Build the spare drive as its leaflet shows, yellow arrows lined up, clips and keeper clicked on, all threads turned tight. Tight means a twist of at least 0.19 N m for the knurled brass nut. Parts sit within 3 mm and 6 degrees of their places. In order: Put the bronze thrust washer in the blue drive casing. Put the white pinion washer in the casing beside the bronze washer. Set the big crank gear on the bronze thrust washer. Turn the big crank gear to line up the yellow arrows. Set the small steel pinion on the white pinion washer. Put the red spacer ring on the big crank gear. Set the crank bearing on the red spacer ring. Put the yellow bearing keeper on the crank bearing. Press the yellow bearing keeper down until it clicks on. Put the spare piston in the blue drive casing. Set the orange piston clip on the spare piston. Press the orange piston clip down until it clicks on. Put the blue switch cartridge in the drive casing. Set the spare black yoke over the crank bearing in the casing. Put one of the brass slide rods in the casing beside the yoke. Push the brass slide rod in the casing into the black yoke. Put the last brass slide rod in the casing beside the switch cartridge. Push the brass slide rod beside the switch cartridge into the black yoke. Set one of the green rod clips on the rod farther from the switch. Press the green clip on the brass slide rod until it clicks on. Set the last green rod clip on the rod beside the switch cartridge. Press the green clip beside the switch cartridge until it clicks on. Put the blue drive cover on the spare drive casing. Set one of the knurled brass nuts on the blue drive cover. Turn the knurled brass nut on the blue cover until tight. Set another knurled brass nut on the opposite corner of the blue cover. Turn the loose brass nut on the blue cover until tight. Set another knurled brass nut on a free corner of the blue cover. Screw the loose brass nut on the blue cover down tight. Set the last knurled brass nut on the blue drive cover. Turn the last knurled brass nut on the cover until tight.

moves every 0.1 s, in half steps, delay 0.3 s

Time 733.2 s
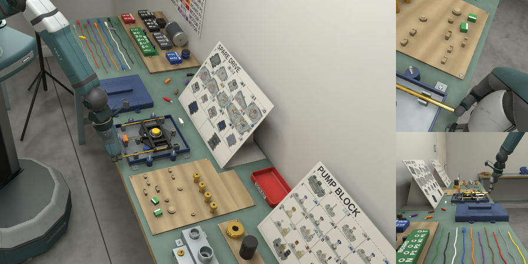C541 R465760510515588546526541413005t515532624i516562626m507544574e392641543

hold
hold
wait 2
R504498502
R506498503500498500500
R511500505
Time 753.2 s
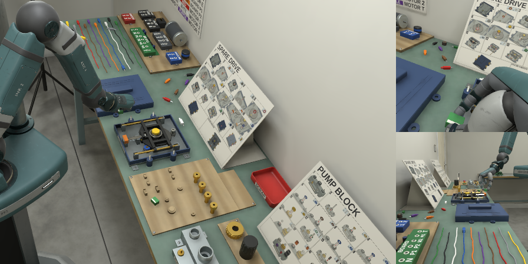C541 R459748553483587546592497540005t515532624i516559625m507545563e419627482

hold
hold
R505504491 B500500500
R510510481502502498500
R515526472504504496500
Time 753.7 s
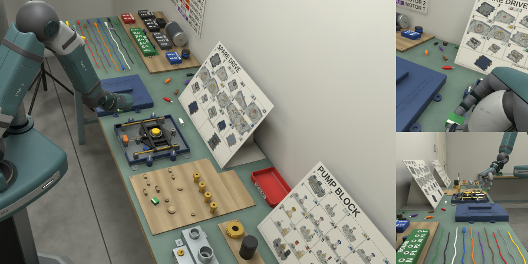C541 R458748554483587546592497540005t515532624i516559625m507545563e419627482

R517540470504506496500
R512540479
R507530489
hold
R502504498
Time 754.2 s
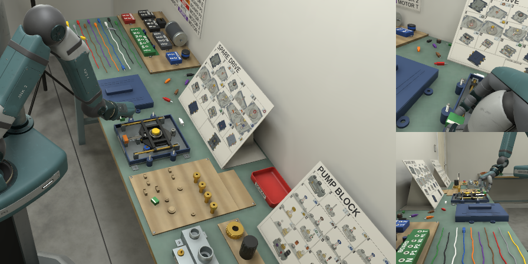C541 R461754549487587548593494537005t515532624i516559625m507545563e423629483

hold
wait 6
R500502498500504504500
R500504498499506508500
R500508498
R500508500500502504500
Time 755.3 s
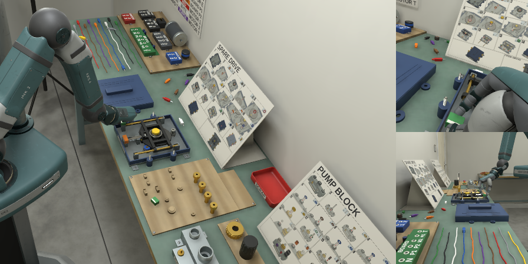C541 R462757548487587548593494537005t515532624i516559625m507545563e425632485

R500510500500502502500
R500508500
hold
hold
Rt501507498i501493498
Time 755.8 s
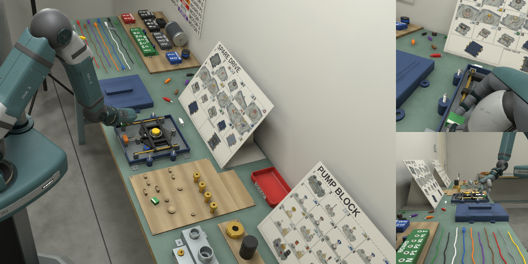C541 R462759548485587548594498534005t515532624i516559625m507545563e425633486

Rt500502499i500498499
Rt500499500i500501500
Rt500497500i500503500
Rt500497500i500504500
hold
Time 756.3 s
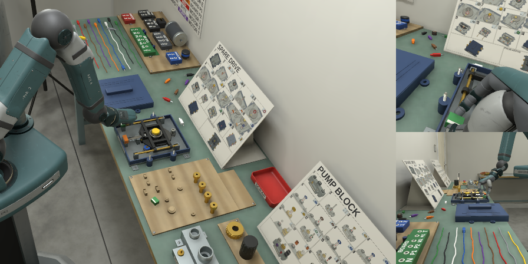C541 R462760548485587548594498534006t515531624i516560625m507545563e426633486

Rt500499500
Rt500501500
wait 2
R500488500i499501500
R500478500498498500500
R498476500485488495500t500499500i500502500m500500502
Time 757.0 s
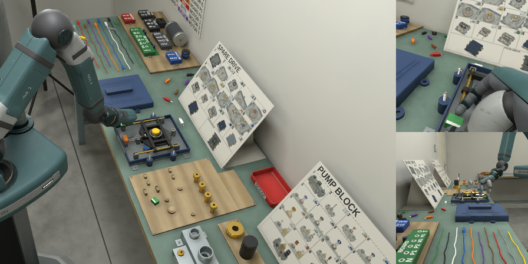C541 R462760548485587548594498534010t515528624i516564625m507545563e426633486

R494482499469474493500m500499507
R494486501455460490500m499500505
R492490501449448489500m499500503
R492494501447442491500t500499500m500500502
R492496501451442495500i500500501m500500502
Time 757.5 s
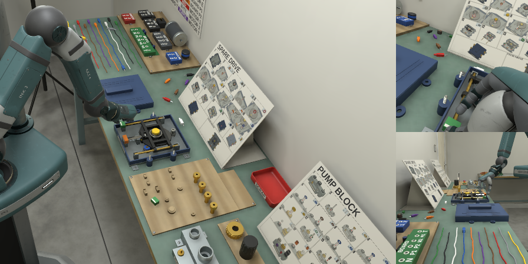C541 R462756547484591537591499542012t515528624i515566625m507544566e423629483

R492498501462452498500m500500502
R494500501472464499500m500500502
R496508498484480502500m500500502
R498516498m500500502
R500518500m500500502
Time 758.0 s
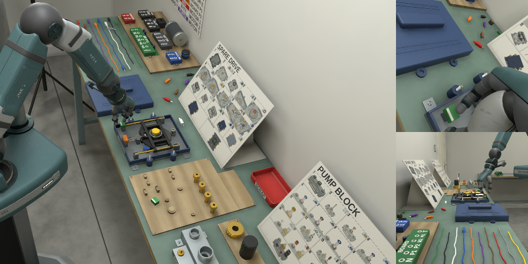C541 R460755545485598488563519576013t515527624i516567626m506544570e421628483

R498518500i499501500m500500502
R498522496500500500500i499503500
R498524496
R495522494i499506501
Ri499508502
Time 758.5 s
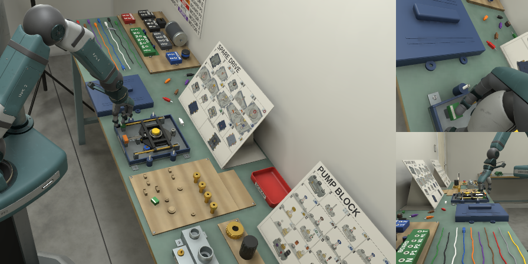C541 R460757545486597480556524580011t515527624i515563625m506544574e422631485

Ri499510503
Ri499511503
R495518492i499512503
R495510492i499513503
R495500492i499514503
R495490494i499513503
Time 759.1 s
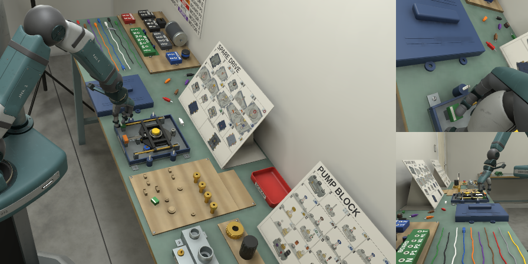C541 R460757546487597481556523580010t515527624i516562624m506544574e422631485

R498484498i499512502
R500486500i499507501
Ri500496499
Ri500491499
hold
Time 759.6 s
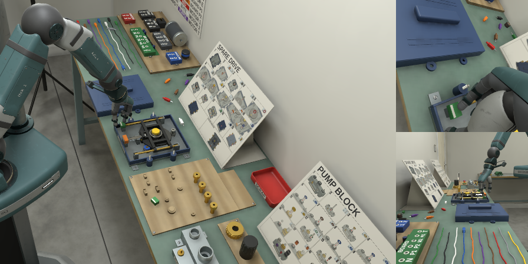C541 R459755545486597480555525580018t515527624i515576627m506544574e421629484

R500498500i500495499
R502490498
R505484489
R518488462501500494500
R530494435505502489500t500498500i500502500
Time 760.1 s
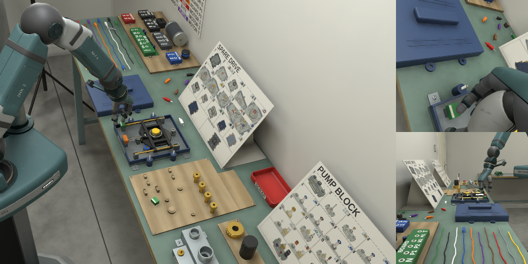C541 R459754545486597480555525579014t515527624i515567626m506544574e421629484

R540498416505502487500
R545498407505502485500
R547500403502504484500
R549500401502504484500
R548500399500506482500
